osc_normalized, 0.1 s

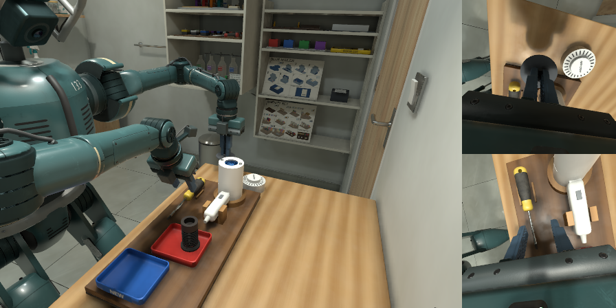R 352 137 116, -1 48 -88, 100 1 -1, 41. L 372 375 118, 1 -2 -100, 100 1 1, 7. Base. Camera 691 -402 508, -32 84 -43, 93 37 3

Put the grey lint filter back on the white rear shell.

[0.035, -0.028, 0.047, 0.188, 0.004, 0.000, 0.25, 0.028, -0.055, 0.109, 0.000, 0.000, 0.000, 0.99, 0.000, 0.000, 0.000]
